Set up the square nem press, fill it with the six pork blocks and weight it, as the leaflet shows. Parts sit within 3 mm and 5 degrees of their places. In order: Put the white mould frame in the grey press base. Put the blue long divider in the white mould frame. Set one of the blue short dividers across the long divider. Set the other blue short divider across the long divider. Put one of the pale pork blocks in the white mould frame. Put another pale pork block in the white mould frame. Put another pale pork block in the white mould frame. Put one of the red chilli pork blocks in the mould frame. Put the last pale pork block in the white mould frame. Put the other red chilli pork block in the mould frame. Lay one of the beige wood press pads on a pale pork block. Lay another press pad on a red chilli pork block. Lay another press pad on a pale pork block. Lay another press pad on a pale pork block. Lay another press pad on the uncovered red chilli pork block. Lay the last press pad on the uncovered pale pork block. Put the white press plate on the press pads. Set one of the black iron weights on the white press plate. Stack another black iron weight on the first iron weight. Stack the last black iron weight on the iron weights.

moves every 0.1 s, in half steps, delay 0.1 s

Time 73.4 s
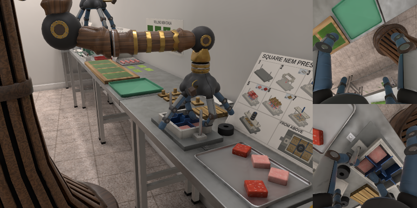C520 R532593465500600500459500591047t500466663i641500661m500533663r358500661e430512446 L418524609500600500564500423195t500610679i610500679m500390679r390500679e318471633

R502484493500498500500t500501500i502500498
R509468484500492500500
R523454464500482500500
R540448445500474500500
R549450434500470500500
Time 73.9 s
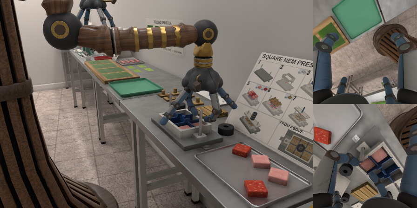C520 R535587460500600500452500588046t500467662i646500658m500532663r354500657e431512447 L417524609500600500564500423195t500610679i610500679m500390679r390500679e318471633

R552456431500466500500
R549466434500464500500
R544478440498464501500e569488580
R541490441497464499500e567484563
R538498446497466499500e562484544
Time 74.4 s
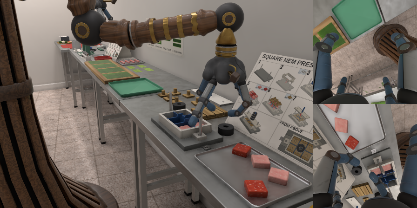C520 R548576443499600501427499568045t500467662i646500657m500532663r354500658e447511467 L418524609500600500564500423195t500610679i610500679m500390679r390500679e318471633

R526502461497476499500e544488523
R513502478497488499500
R508504487497494499500
R511502488497494497500e508498493
R511502488497492499500e505502479
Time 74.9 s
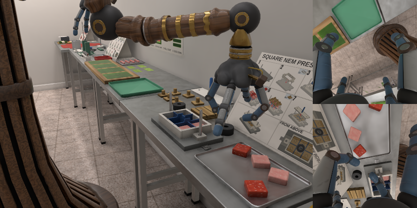C520 R554577434499600501415499553045t500467662i646500657m500532663r354500658e458509473 L418524609500600500564500423195t500610679i610500679m500390679r390500679e318471633

R509504488498492501500e502504470
R506506487499494498500e499502468
R508504487501494497500e499502468
R508504487502494499500e501502468
R506504487500494500500e501502468
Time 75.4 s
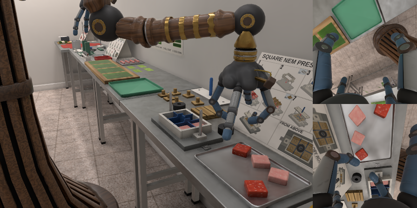C520 R557578431500600500412500547045t500467662i646500657m500532663r354500658e459509465 L418524609500600500564500423195t500610679i610500679m500390679r390500679e318471633

R507506489499494498500e500500470
R506508487501494497500e501498472
R506508487502494499500e503498471
R506508487500494500500e504498471
R509508488500494500500e504498471
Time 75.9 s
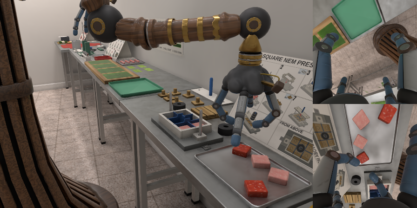C520 R559580427500600500409500541045t500467662i646500657m500532663r354500658e459509457 L418524609500600500564500423195t500610679i610500679m500390679r390500679e318471633

R506508487501494497500e504498471
R507508489501494497500e504498471
R507508489500494500500e506496470
R508508487500494500500e508494469
R508508487e506494470
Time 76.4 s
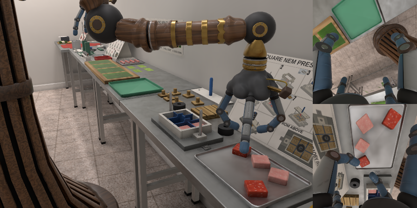C520 R561583425500600500407500536045t500467662i646500657m500532663r354500658e460508449 L418524609500600500564500423195t500610679i610500679m500390679r390500679e318471633

R508506487501496497500e506494470
R505510485502494499500e506494468
R510516481500490500500e512490455
R515522478500488500500e516484443
R518526472502488499500e518480438
